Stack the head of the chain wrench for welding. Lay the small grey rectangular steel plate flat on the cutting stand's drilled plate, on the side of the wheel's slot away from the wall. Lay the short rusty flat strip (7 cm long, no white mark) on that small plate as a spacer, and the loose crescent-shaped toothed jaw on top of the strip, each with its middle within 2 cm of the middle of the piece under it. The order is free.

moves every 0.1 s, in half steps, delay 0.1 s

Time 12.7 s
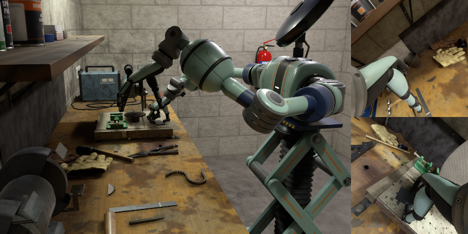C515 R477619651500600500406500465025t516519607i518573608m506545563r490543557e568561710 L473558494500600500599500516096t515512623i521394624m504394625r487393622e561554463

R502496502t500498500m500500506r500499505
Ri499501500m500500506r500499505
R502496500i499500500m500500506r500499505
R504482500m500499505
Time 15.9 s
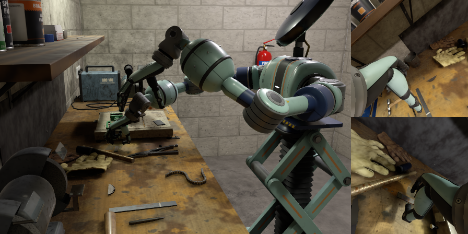C515 R436628595500600500400500505020t517522607i517571608m506544574r490540566e523568652 L473558494500600500599500516096t515512623i521394624m504394625r487393622e561553463

R502518500t500501499
R504518502t500499499i500498499
R504516500t500503499i501495499m500500498r500500499
R504508500t500501500i500500501m500500501r500500501
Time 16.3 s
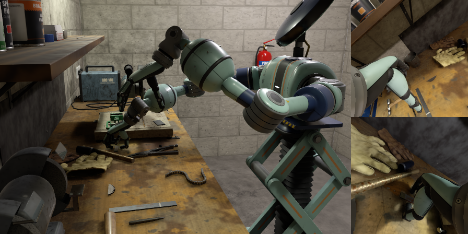C515 R434633594500600500400500505018t517523606i517569607m506544574r490540566e523570649 L473558494500600500599500516096t515512623i521394624m504394625r487393622e561553463

Rt500503500i500499500m501500500r500500499
Rt501505499i500498499m500500497r500500497
Rt501504500i500499500m500500497r500500497
Rt501503500i501497500m500500497r500500497
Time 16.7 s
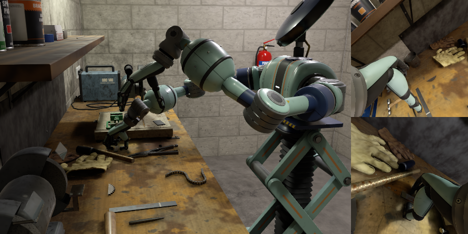C515 R434634594500600500400500505014t517526605i518566607m507544573r490541564e523571649 L474558494500600500599500516096t515512623i521394624m504394625r487393622e561553463

R506502501t501507499i501493498m500500497r500500497
R506504501t501513496i502488495m500500497
Rt502515495i502487494m500500497r500501497
R506504503i502488495m500500497r500501497
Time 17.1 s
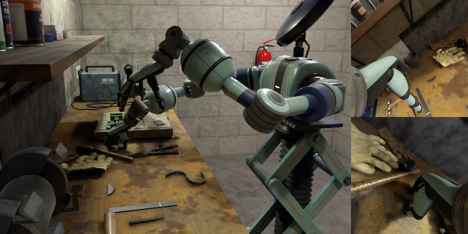C515 R434634594500600500400500505005t517532604i519560605m506544568r490541560e523571649 L474558494500600500599500516096t515512623i521394624m504394625r487393622e561553463

Rt501513495m500500497
R504506504500500500500i503487494m500500497r500501498
Rt502512494m500501498r500501498
Ri502487493m500501498
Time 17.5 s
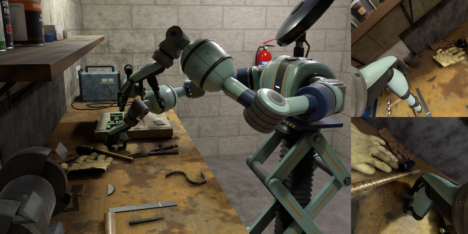C515 R434634594499600500400499504003t518534605i521560606m506544564r490542557e523571649 L474558494500600500599500516096t515512623i521394624m504394625r487393622e561553463

hold
hold
hold
hold
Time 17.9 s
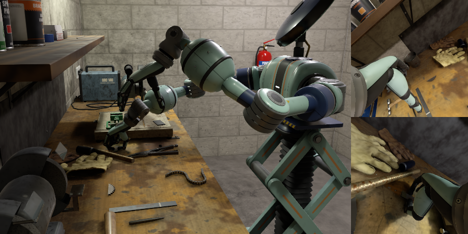C515 R434634594499600500400499504003t517534605i521560607m506545563r490542556e523571649 L474558494500600500599500516096t515512623i521394624m504394625r487393622e561553463

R506496503
R506484503
R504466502
R506450501t502515492i501485491r500501500
